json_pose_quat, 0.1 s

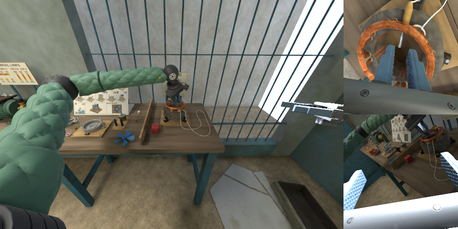R 602 -255 303, 20 98 -7, 93 -21 -29, 110. L 801 210 149, 28 -13 -95, -85 42 -31, 19. Camera 136 36 492, 80 26 -54, 31 -95 1
{"right": {"position": [0.602, -0.255, 0.303], "rotation": [0.504, -0.629, -0.375, -0.459], "gripper": 0.110}, "left": {"position": [0.801, 0.210, 0.149], "rotation": [0.085, -0.522, 0.838, -0.132], "gripper": 0.019}}

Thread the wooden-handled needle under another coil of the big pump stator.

{"right": {"position": [0.602, -0.254, 0.303], "rotation": [0.504, -0.628, -0.375, -0.459]}, "left": {"position": [0.807, 0.209, 0.125]}}
